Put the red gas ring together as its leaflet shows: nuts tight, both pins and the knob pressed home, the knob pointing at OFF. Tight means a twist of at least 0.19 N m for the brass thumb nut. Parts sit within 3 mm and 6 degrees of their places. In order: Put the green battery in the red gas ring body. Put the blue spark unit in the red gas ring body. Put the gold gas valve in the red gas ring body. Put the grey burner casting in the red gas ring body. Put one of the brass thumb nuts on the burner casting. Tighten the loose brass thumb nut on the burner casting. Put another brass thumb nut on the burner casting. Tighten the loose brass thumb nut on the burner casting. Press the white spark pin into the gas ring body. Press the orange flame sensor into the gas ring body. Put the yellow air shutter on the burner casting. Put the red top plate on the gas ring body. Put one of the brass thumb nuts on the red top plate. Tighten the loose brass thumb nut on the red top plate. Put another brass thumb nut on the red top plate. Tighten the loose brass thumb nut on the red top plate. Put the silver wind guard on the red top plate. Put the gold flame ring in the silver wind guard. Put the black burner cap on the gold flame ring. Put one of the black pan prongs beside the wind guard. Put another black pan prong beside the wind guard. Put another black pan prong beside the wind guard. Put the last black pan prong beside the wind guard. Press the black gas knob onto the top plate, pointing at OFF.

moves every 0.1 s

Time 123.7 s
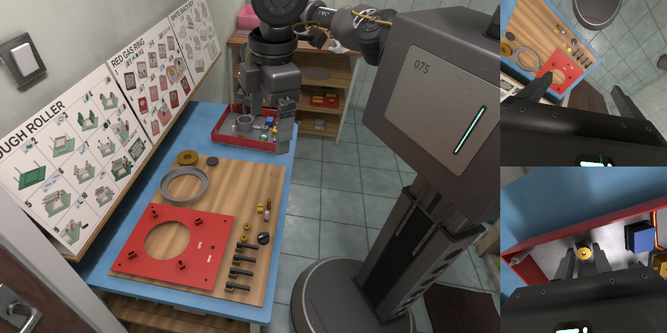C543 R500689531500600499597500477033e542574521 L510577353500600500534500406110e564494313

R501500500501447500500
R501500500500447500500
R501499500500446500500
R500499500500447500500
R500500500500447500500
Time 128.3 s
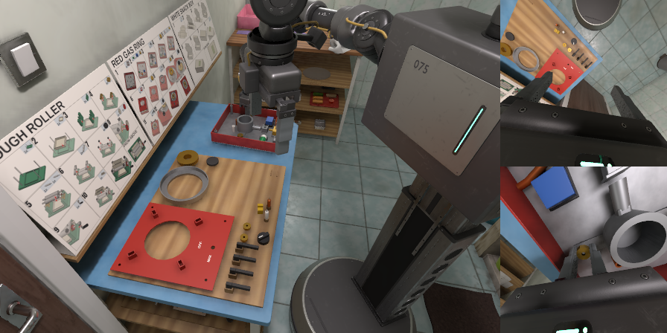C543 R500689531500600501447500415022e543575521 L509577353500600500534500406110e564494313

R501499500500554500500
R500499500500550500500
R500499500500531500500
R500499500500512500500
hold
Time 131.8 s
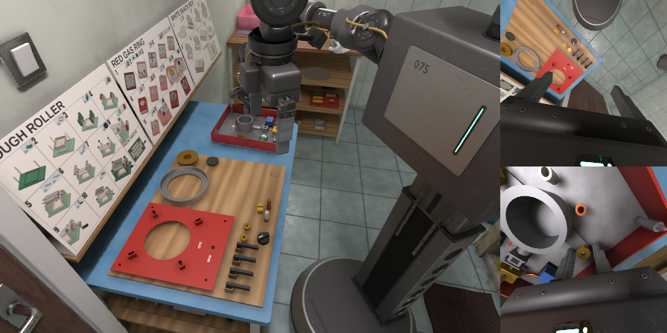C543 R500689531501600500425501567033e543576521 L510577352500600500534500406110e564494313

R500499500500450501467
R500499500500469500500
hold
R500500499
hold
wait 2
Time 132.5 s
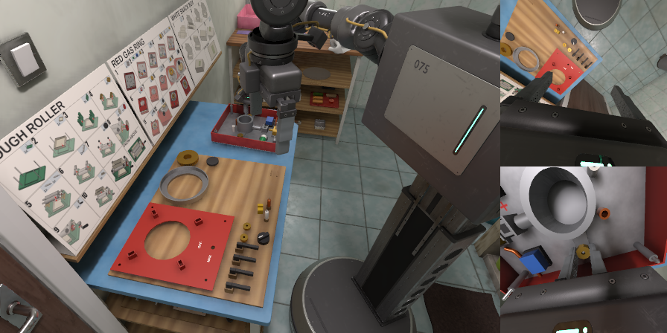C543 R500689532501600501406500535022e543575521 L510577353500600500534500406110e564494313

hold
R500500499500522500500
R500500499500544501500
R500500499500553501500
R499500499500553500500
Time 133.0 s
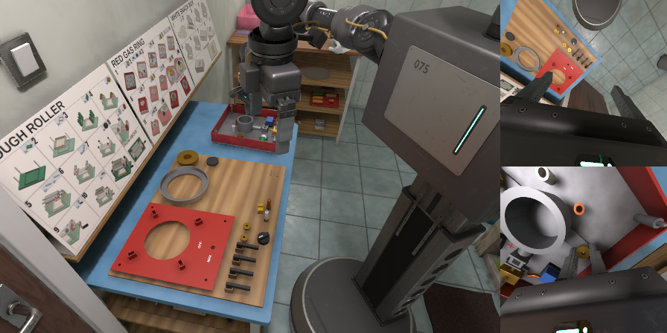C543 R500689532501600500443500582022e543575521 L510577353500600500534500406110e564494313

R499500499500553500500
R499500500500553501500
R499500500500554501500
R499500500500553500500
R499500500500553500500
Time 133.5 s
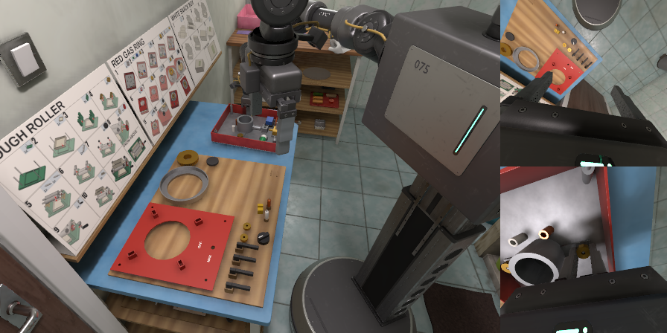C543 R500689531501600499536500593022e543576521 L510577352500600500534500406110e564494313

R499500500500553500500
R499500501500554500500
R499500501500554500500
R499500501501553500500
R499500501501553500500
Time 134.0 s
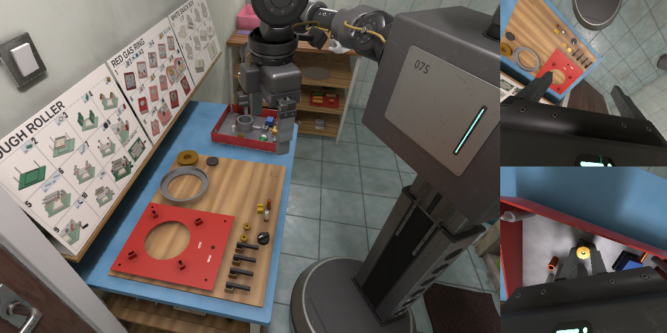C543 R500689531500600499598500521022e543576521 L510577352500600500534500406110e564494313

R499500501500553500500
R500500501500554500500
R500499501500554500500
R500499501500553500500
R500499501500554500500
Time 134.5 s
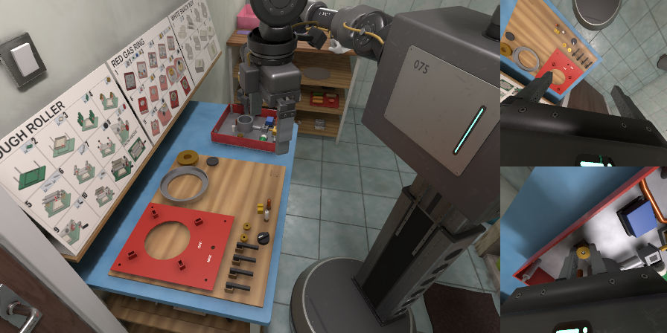C543 R500689531499600500572500430022e544575521 L509577352500600500534500406110e564494313

R501499501500554500500
R501499501500553500500
R501499501500553500500
R501499500500553499500
R501499500500554500500
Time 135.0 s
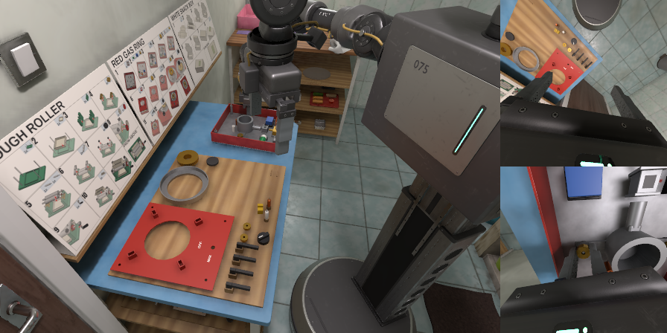C543 R500689531499600500482500402022e544576521 L509577353500600500534500406110e564494313

R501499500500554500500
R501499500500554500500
R501499500500553500500
R501499499500550500500
R501499499500532500500
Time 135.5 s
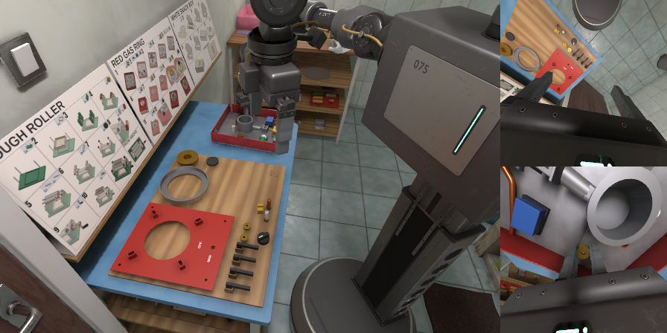C543 R500689532500600501410500456022e544576521 L509577353500600500534500406110e564494313

R501499499500512500500
hold
hold
R501499499500499500514
R501499499500495500511
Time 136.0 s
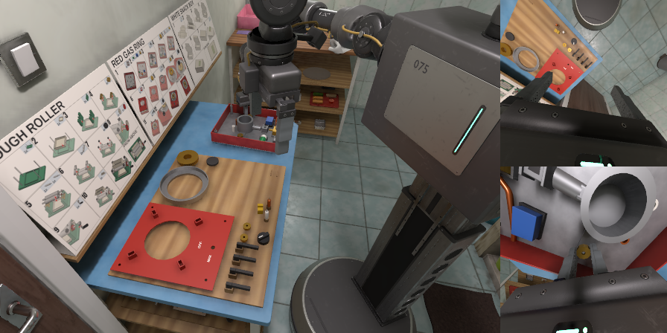C543 R500689532500600501409500459032e544576521 L509577353500600500534500406110e564494313

R500499499500478500500
R500499500500459500500
R500500500500449500500
R500500500500447500500
R499500500500447500500
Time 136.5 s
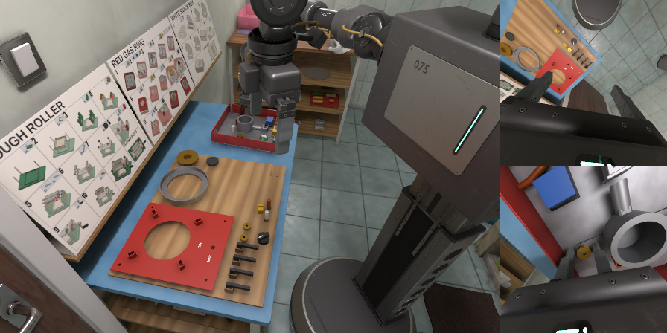C543 R500689532499600500465500406033e544576521 L510577353500600500534500406110e564494313

R500499500500447500500
R501500499500447500500
R500500499500447500500
R500500499500447500500
R500499500500447500500
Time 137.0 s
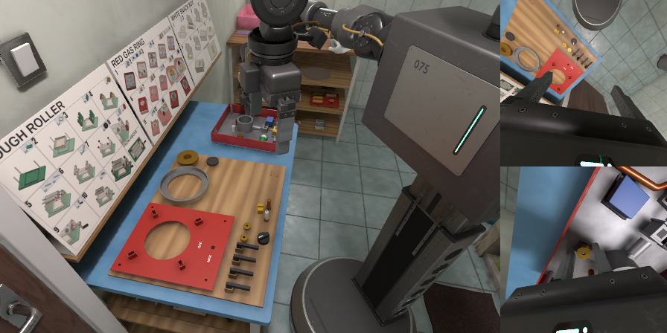C543 R500689531499600500559500419033e544576521 L510577352500600500534500406110e563494313

R500499500500446500500
R500500500500447500500
R500500500500447500500
R500500500500447500500
R500500500500447500500
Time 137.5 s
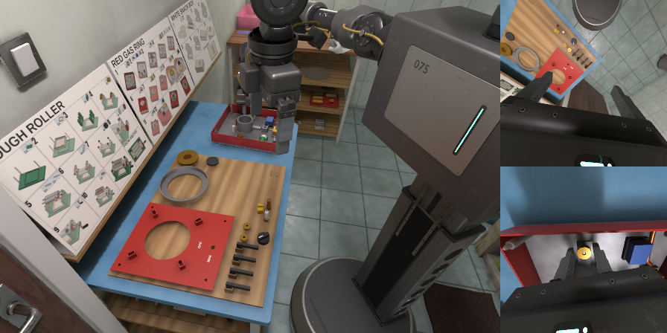C543 R500689531500600499600500504033e544576521 L510577352500600500534500406110e563494313

R501500500500446500500
R501499500500447501500
R500499499500447501500
R500499499500447500500
R500500500500447500500
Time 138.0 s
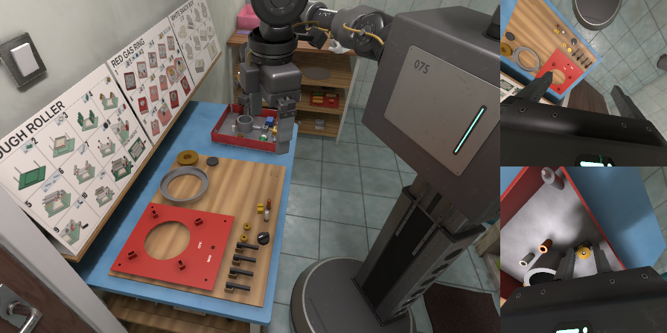C543 R500689531501600499552500585033e543576521 L510577352500600500534500406110e564494313

R500500500500447500500
R500500500500448500500
R501500500500447500500
R501500500500446500500
R500499500500446501500
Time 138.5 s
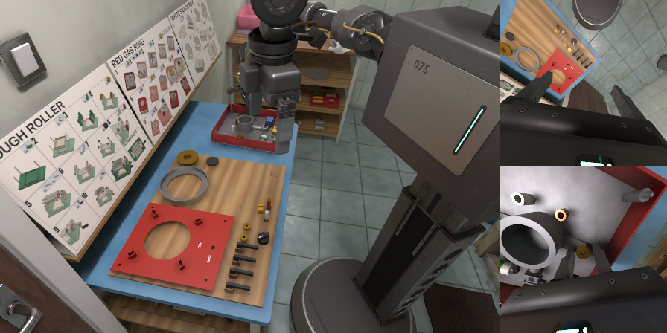C543 R500689531501600500458500591033e543576521 L510577353500600500534500406110e564494313

R500499500500447501500
R500500500500447500500
R500500499500450500467
R500500500500469500500
hold
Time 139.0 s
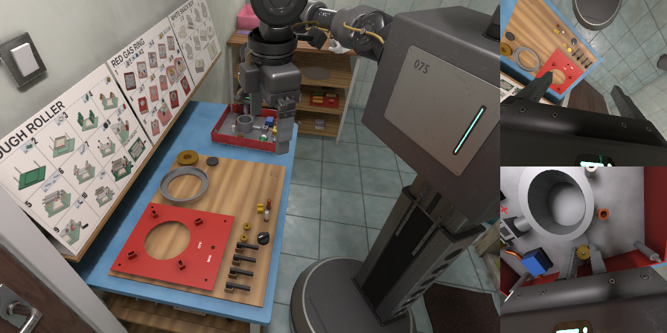C543 R500689531500600500407500537022e543576521 L510577352500600500534500406110e564494313

R500499500500499500500
hold
hold
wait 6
R500498500500522500500
R500498500500544500500
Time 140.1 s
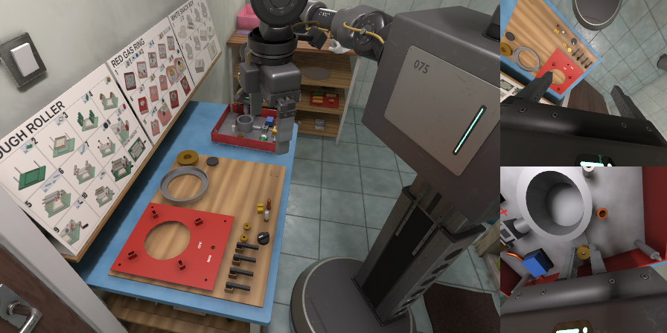C543 R500689531500600500412500548022e543576521 L510577353500600500534500406110e564494313

R500498500500552500500
R500498500500553500500
R500498500500554500500
R500498500500553500500
R500498500500553500500
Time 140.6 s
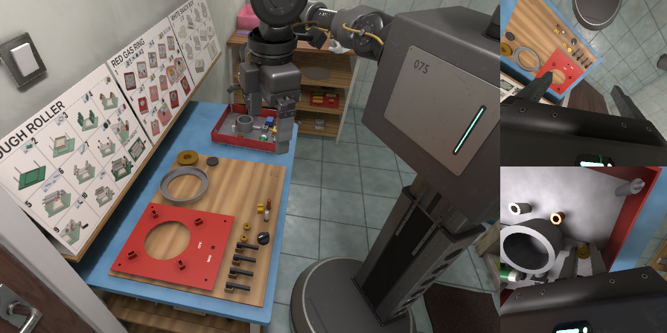C543 R500689531500600500490500599022e543576521 L510577353500600500534500406110e564494313

R500498500500554500500
R500498500500553500500
R500498500500553500500
R500498500500553500500
R500498501500554500500
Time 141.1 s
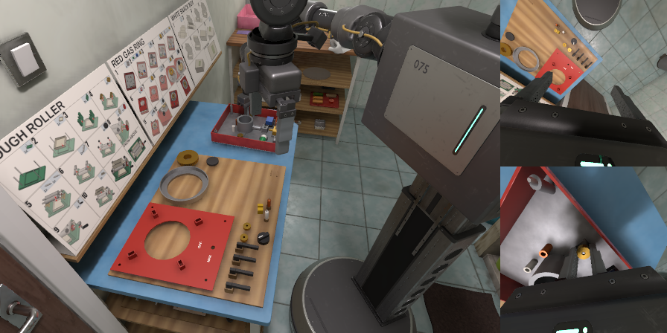C543 R500689531500600500577500564022e544576521 L510577353500600500534500406110e564494313

R500498501500553500500
R500498501500553500500
R500498501500554500500
R500498501500553500500
R500498501500553500500
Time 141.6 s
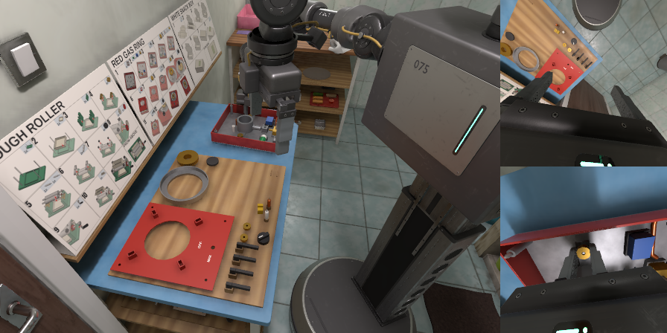C543 R500689531500600499596500472022e544576521 L510577352500600500534500406110e564494313

R500498501500554500500
R500498501500553500500
R500498501500553500500
R500498501500554500500
R500498501500553500500
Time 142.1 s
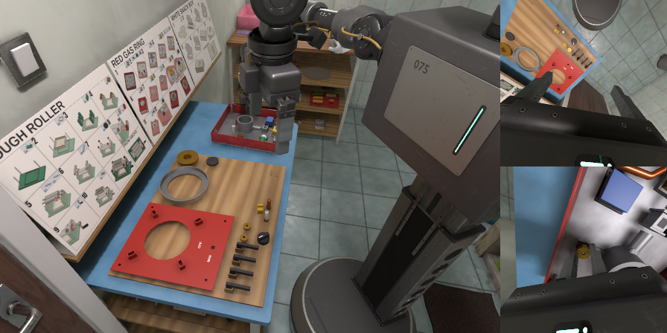C543 R500689531499600500529500404022e544576521 L510577352500600500534500406110e564494313

R500498501500553500500
R500498501500553500500
R500498501500553500500
R500498501500552500500
R500498501500553500500
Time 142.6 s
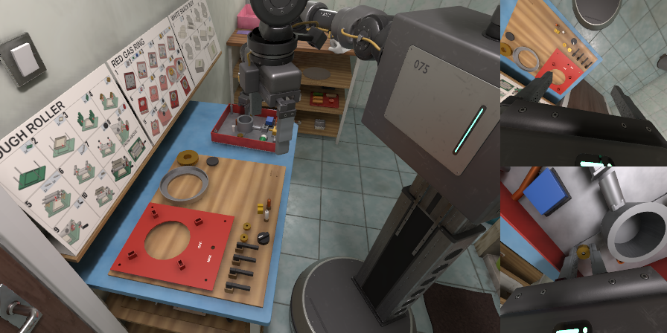C543 R500689531500600500437500423022e544576521 L510577353500600500534500406110e564494313

R500498501500549500500
R500498500500531500500
R500498500500512500500
hold
hold
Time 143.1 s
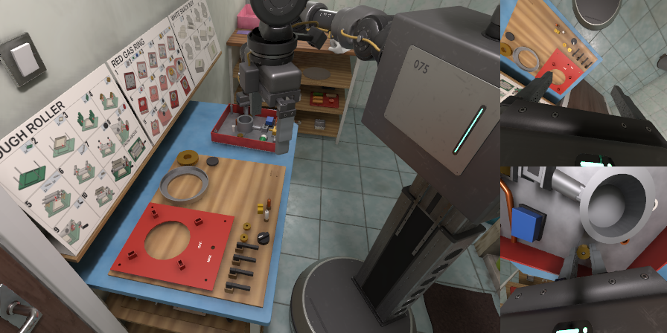C543 R500689531500600500408500461022e544577521 L509577353500600500534500406110e564494313

R500498500500499500515
R500498500500495500511
R500498500500478500500
R501499499500459500500
R500500500500449500500
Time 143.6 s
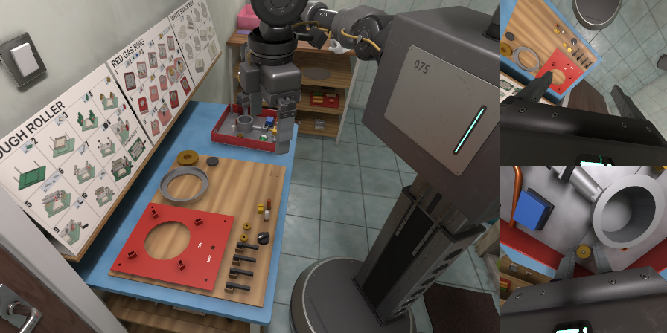C543 R500689532500600500424500434033e544576521 L510577352500600500534500406110e563494313

R500500500500447500500
R501500499500447500500
R501500499500447500500
R500500500500447500500
R500500500500446500500
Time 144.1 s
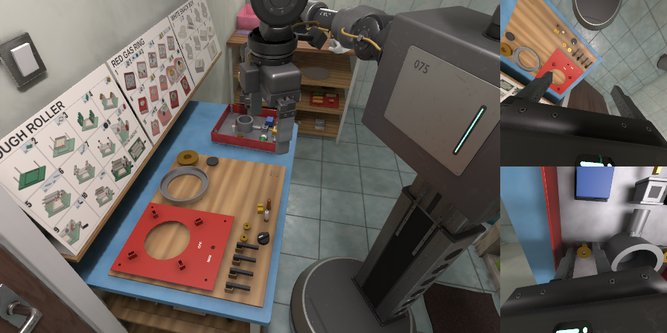C543 R500689532499600500513500401033e544576521 L510577352500600500534500406110e563494313

R500499500500447500500
R500499499501447500500
R500499500501447500500
R501500500500447500500
R501500500500447500500
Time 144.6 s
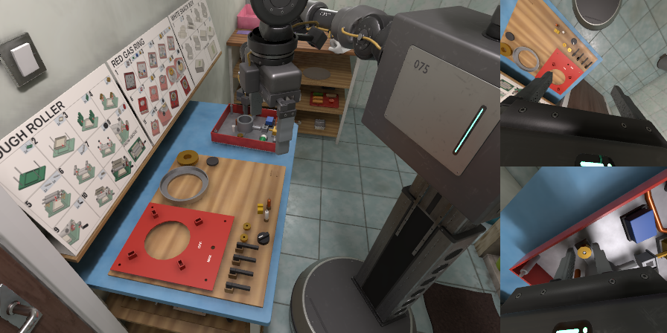C543 R500689532500600500590500456033e544576521 L510577352500600500534500406110e563494313

R500500499500447500500
R500500500500447500500
R500500500500447500500
R500499500500446500500
R500499499500447500500
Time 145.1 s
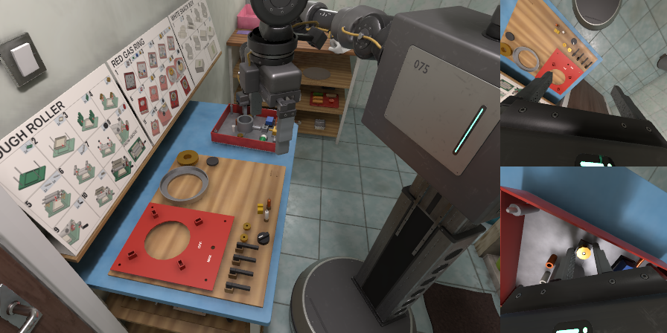C543 R500689532500600499587500550033e544576521 L510577353500600500534500406110e563494313

R500500499500447500500
R500500500500446500500
R500500500500447500500
R500500500500447500500
R501500499500446500500
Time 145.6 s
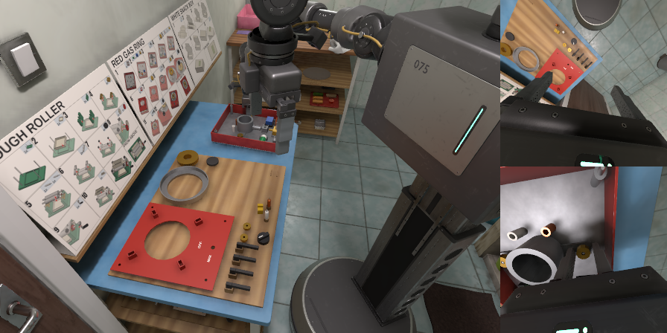C543 R500689532501600500507500600033e544577521 L510577353500600500534500406110e564494313

R501499500500447500500
R500499500500447500500
R500499500500446500500
R500500500499447500500
R500500500499451500467
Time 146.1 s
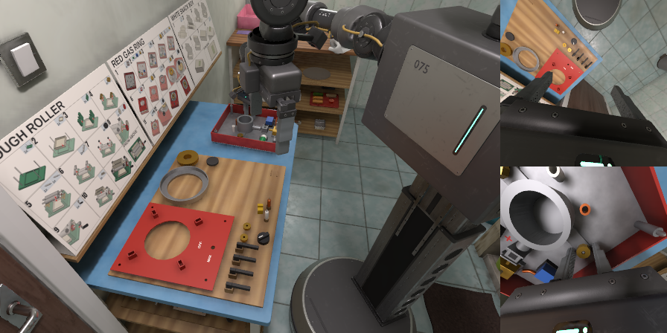C543 R500689532501600500421500561033e544576521 L510577352500600500534500406110e564494313

R500500500500469500500
hold
hold
hold
hold
hold
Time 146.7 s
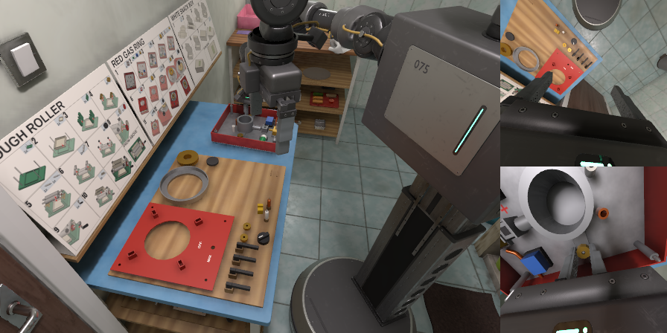C543 R500689532501600500407501538022e544576521 L510577352500600500534500406110e564494313

R500499500500523500500
R500499500500546500500
R500499500500554500500
R499499500500555500500
R499499500500556500500
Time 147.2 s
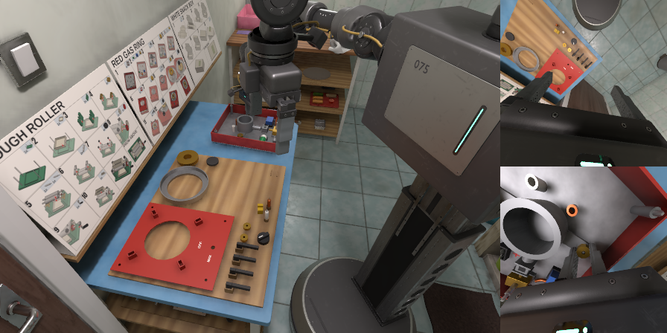C543 R500689531501600500456501590022e544576521 L510577352500600500534500406110e564494313

R499499500500556500500
R499499500500555500500
R499499500501556500500
R499499501501557500500
R499499501500556500500
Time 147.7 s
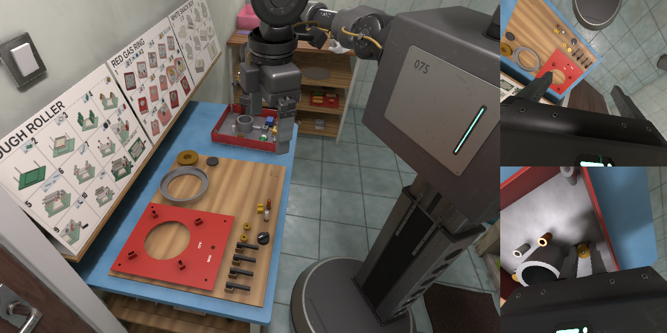C543 R500689531500600499554500584022e544576521 L510577353500600500534500406110e564494313

R499499501500556500500
R499499501500556500500
R499499501500556500500
R499499501500555500500
R499499501500556500500
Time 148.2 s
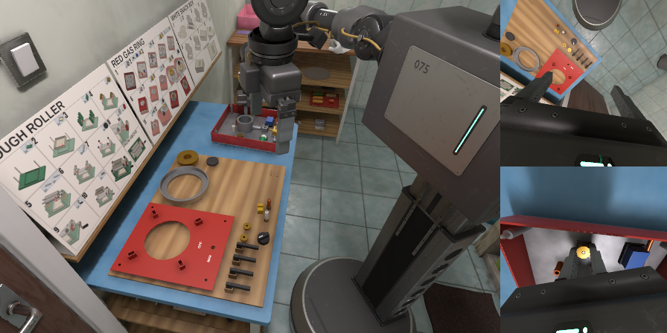C543 R500689531499600499600500498022e544576521 L510577352500600500534500406110e564494313

R500499501500556500500
R500499501500556499500
R500499501500556499500
R500499501500556500500
R500499501500552500500
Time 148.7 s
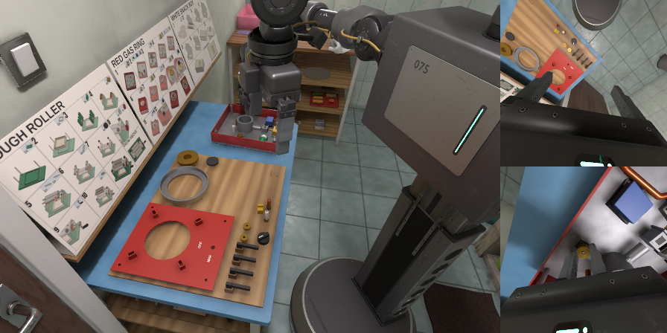C543 R500689531499600500550500414022e545576521 L510577352500600500534500406110e564494313

R500499501500534500500
R500499501500513500500
hold
hold
R500499501501501500514
R500499501501501500511
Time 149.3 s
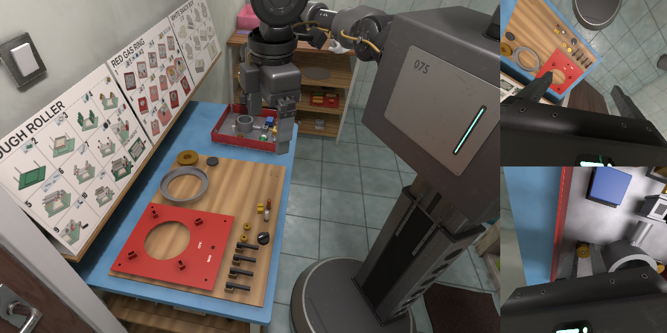C543 R500689531499600500523500403022e545577521 L510577352500600500534500406110e564494313

hold
R501499500
hold
hold
hold
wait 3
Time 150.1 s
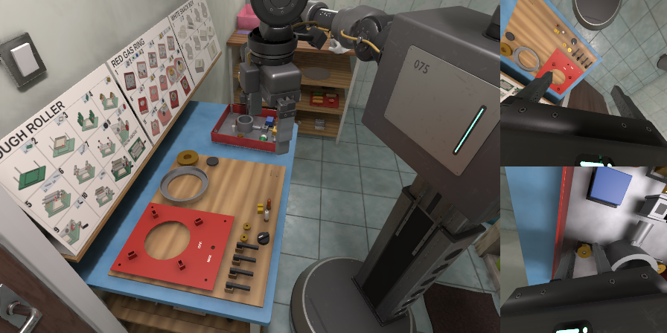C543 R500689532499600500522501403033e545576522 L510577353500600500534500406110e564494313

R500491499
R500482499
R500474500
R501471497
R501472492499498500500e504475502
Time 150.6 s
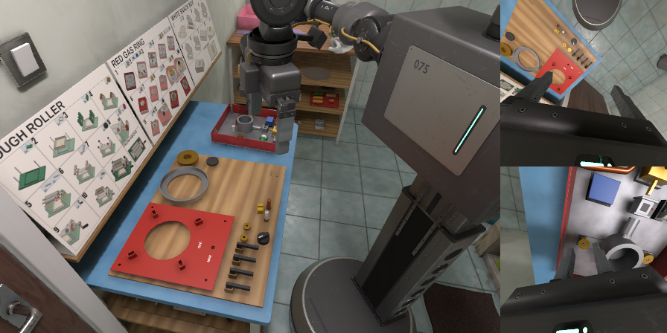C543 R500679531499600501522501403033e545566522 L510577353500600500534500406110e564494313

R502477487499497500497
R502481479500495500500
R503485472500493499500
R503489464500491499500
R504493458500489500496
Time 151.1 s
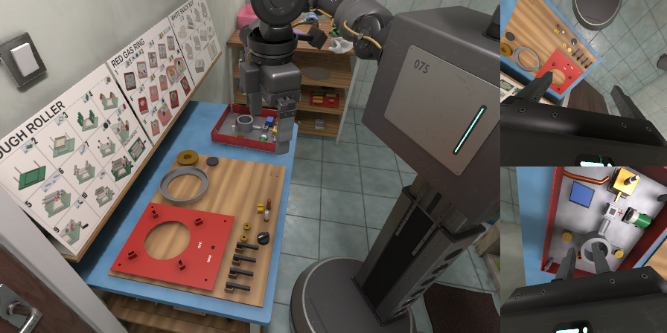C543 R501670519500600500533501405030e547558523 L510577353500600500534500406110e563494313

R505497451500487500500
R505499447500485500500
R505500444499483500500
R505500445499482499500
R506500444500481499500
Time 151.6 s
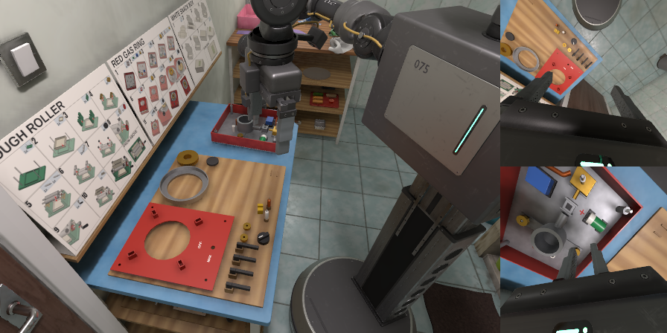C543 R504669491499600500558500419026e545566522 L510577352500600500534500406110e563494313

R506500446500480500500
R506501445500479500500
R505500446500480499500e476545480
R504500451500482499500e471530478
R503500457500484500500e468512477
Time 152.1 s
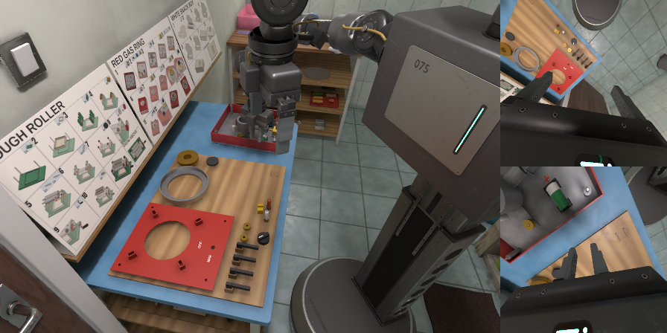C543 R507669463500600500583500445026e534586514 L510577353500600500534500406110e563494313

R504501458500484500500e465504475
R505500453500482500500e458499468
R506499447500480499500e453499460
R505499446500480499500e453499452
R505500446500481500500e456499447
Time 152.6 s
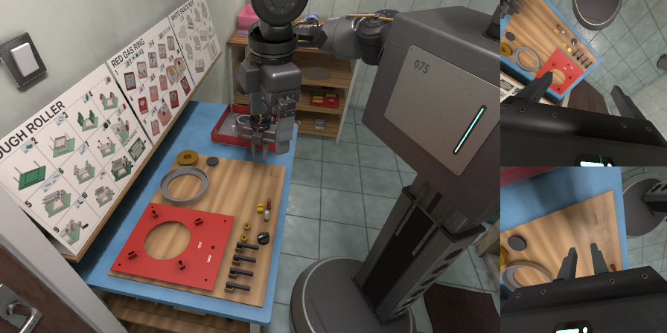C543 R510669437500600500597500476026e512587495 L510577353500600500534500406110e564494313

R505499445500481500500e458496442
R506499445500482500500e460488437
R506500444500483500500e464484432
R506500446500485500500e471482432
R506502448500487499500e477478432
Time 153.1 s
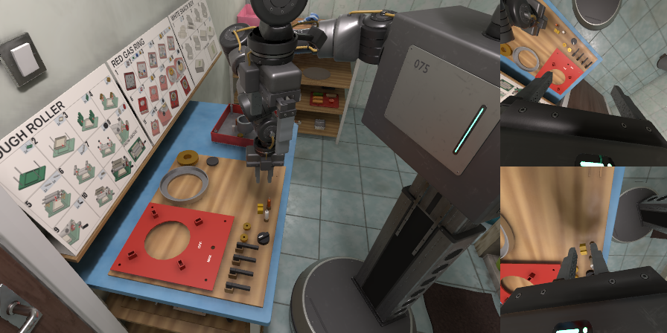C543 R513669408499600500600501508026e492581461 L510577353500600500534500406110e563494313

R505505454500489499500e485482440
R504507462500491500500e492493452
R503509472499494500500e498504468
R502510484
R501509493499499500500
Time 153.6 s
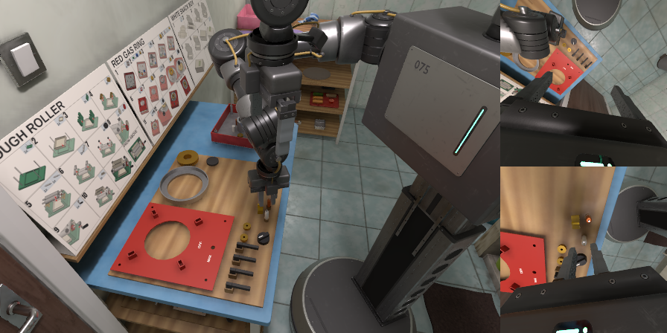C543 R515673390500600500598500521026e488579438 L510577352500600500534500406110e564494313

hold
hold
hold
hold
hold
